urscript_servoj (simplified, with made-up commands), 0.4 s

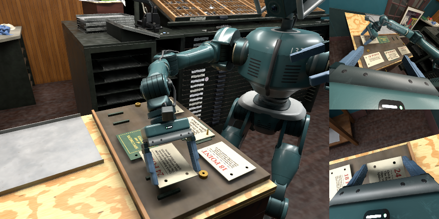R joints 86 22 -78 55 -82 63 -29, 676 -81 106, 33 51 -79, 85 -53 1, 99. L joints 68 45 -25 116 -82 76 8, 439 106 336, 37 -83 -42, -88 -45 13, 110. Torso joints 254. Base. Camera 1039 117 490, -74 -48 -47, -55 84 2
right: servoj([1.4971, 0.3894, -1.3533, 0.9617, -1.4370, 1.0985, -0.5145])
right: rq_move(24)
left: servoj([1.1872, 0.7812, -0.4325, 2.0244, -1.4292, 1.3203, 0.1319])
left: rq_move(0)
set_torso([0.254])
set_base([0.000, 0.000, 0.0000])

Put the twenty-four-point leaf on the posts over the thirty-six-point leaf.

right: servoj([1.5433, 0.7117, -1.4447, 1.5721, -1.4829, 1.0873, -0.1976])
right: rq_move(38)
left: servoj([1.1957, 0.7790, -0.4333, 2.0200, -1.4278, 1.3247, 0.1349])
set_torso([0.252])
